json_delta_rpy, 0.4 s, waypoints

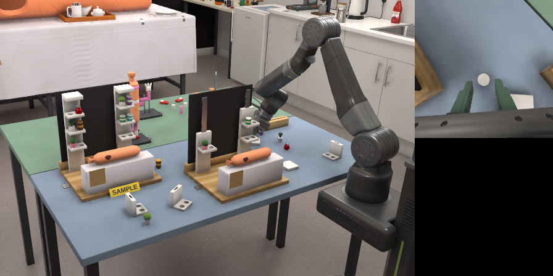R 609 104 803, 26 43 -86, 86 -51 1, 36. Base. Camera -827 1280 1607, 76 -52 -40, -55 -83 3

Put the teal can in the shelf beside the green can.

{"arm": {"position": {"x": 3.1, "y": 6.1, "z": -16.1}}, "base": {"forward": -0.1, "left": -0.2, "turn_left": 0.0}}
